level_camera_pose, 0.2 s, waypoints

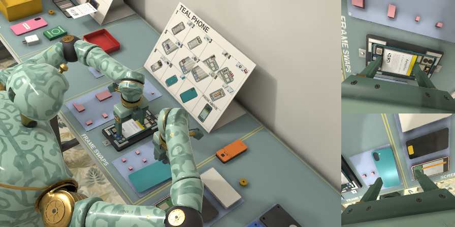R 93 1043 734, 0 100 0, 56 0 -83, 87. L -28 1115 948, 1 100 0, 79 -1 61, 83. Base. Camera 1145, 7 74 67, 99 -10 0
R523761433500600500556500417087 L493779487501600500579499561083 B500500500

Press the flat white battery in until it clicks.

L493779487501600500579499561095
